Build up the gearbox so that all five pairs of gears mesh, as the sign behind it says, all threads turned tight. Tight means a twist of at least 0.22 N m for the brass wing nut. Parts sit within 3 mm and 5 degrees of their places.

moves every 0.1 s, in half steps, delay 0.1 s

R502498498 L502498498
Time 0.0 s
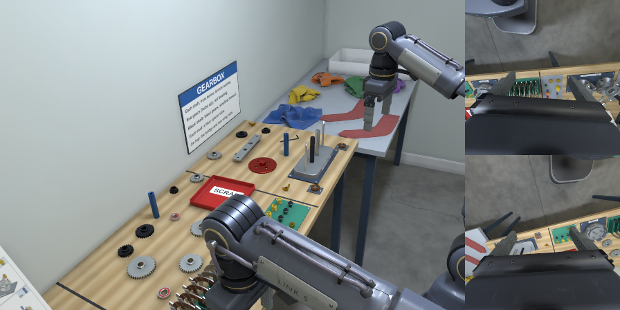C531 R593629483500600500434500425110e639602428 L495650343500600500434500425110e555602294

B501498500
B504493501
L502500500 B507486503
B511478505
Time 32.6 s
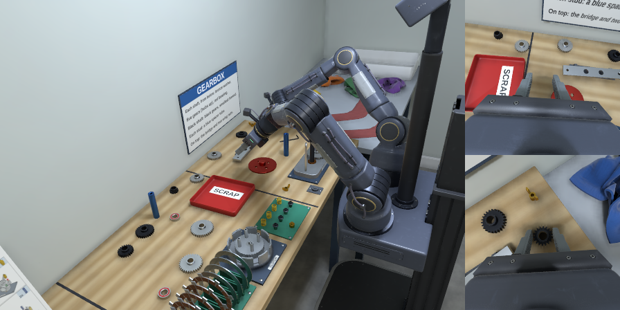C531 R524715653472583549586500550042e608627616 L491689559439572531546500589041e543611472

L392520468500484498500
L390520468500484498500
L390520470498484498500
L394520470498486500500
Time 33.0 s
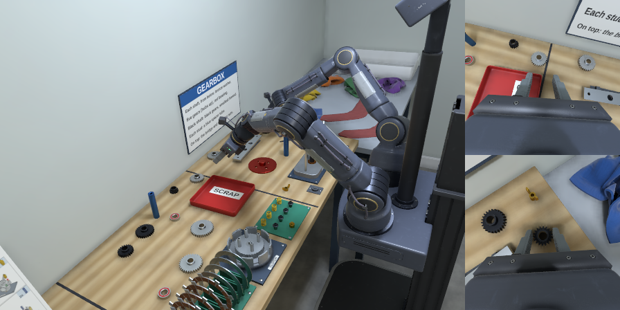C531 R524715653472583549587500550042e608627616 L469694553437574524535500594041e535617473

L392522470500486500500
L396520470500486498500e453554510
L394520470500486498500
L394522470500488498500
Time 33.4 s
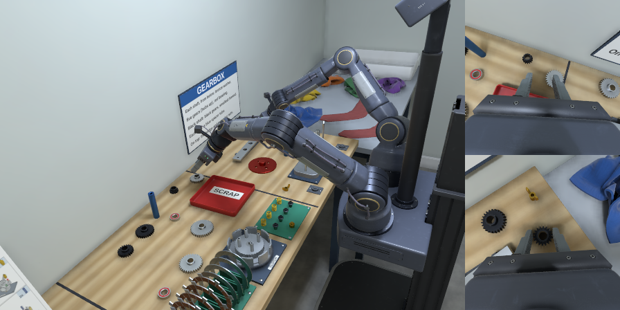C531 R524715653472583549587500550042e608627616 L446698547436575517526500597041e527626476

R502498500 L402524475500490500500
L417528478500490500500
L445532486
L471530492500496502500
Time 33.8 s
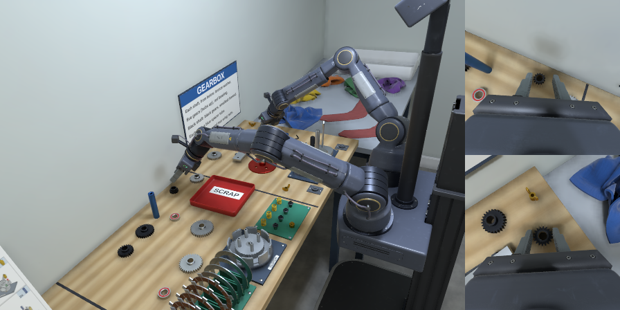C531 R524715653472583549586500550042e608627616 L427704542436576512518500598041e518638479

L490518495500498502500
hold
hold
hold
hold
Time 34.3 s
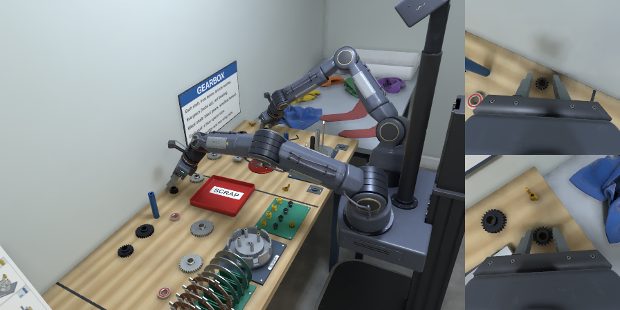C531 R524715653472583549587500550042e608627616 L425708541435575511517500599041e516642481

L502496500
L502496502
hold
hold
hold
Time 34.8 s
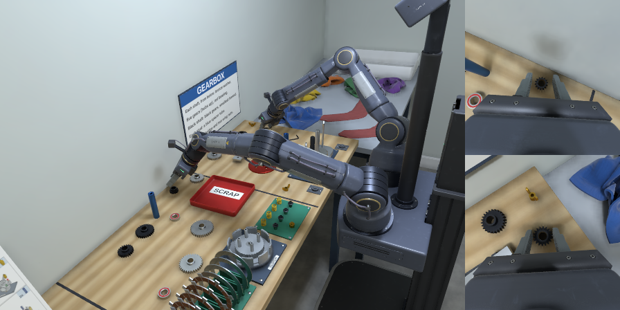C531 R524715653472583549587500550042e608627616 L425707542435575511517500598041e516642481

L502520498
L502540498
L502544498
L502526500
L502510500
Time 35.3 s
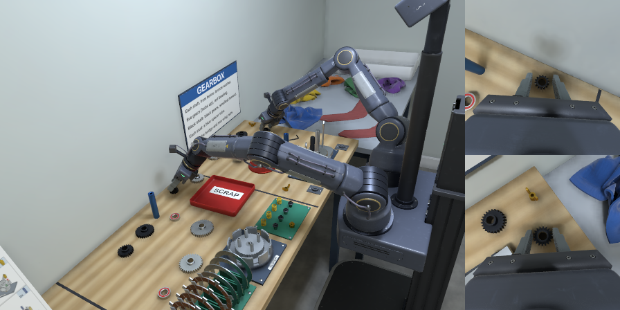C531 R524716653472583549587500550042e608627616 L425714542435575511517500599041e515644482

L502502498
hold
hold
L502498500500500500460
hold
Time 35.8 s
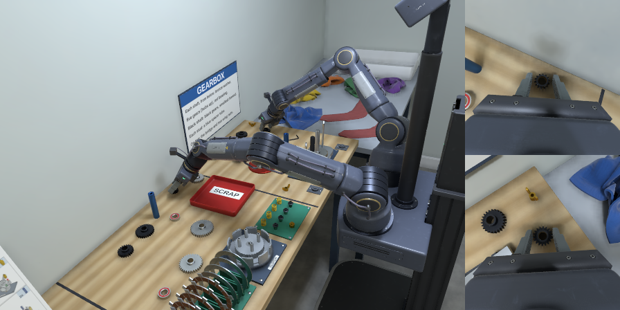C531 R524715653472583549587500550042e608627616 L425715542435575511517500598041e515645482

L502498500
hold
hold
hold
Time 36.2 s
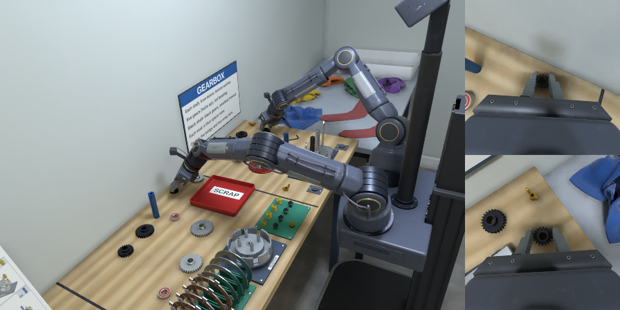C531 R524715653472583549587500550042e608627616 L425715542435575511517500598024e515645482

L504494498
L516478501500502500500
L536460505500504500500
L565450511500506500500e524452478
L589454515500508500500
